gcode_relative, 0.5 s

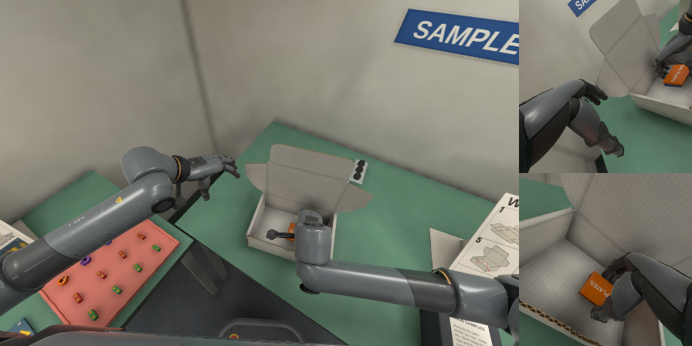R 412 -110 31, -2 0 -100, 96 -27 -2, 63, tips 17 7 124, 27 86 125, 6 86 124, -16 86 121. L 490 133 166, 15 -15 -98, -69 69 -22, 90, tips 17 7 124, 28 -100 125, 6 -100 125, -17 -100 121. Base. Head 3 50. Camera 139 3 648, 64 3 -77, 5 -100 0

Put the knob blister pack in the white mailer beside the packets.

T1 G91 G1 X1.1 Y-0.6 Z86.7 A0.0 B0.0 C0.0 S63.0
T2 G91 G1 X0.0 Y0.0 Z0.0 A0.0 B0.0 C0.0 S89.8
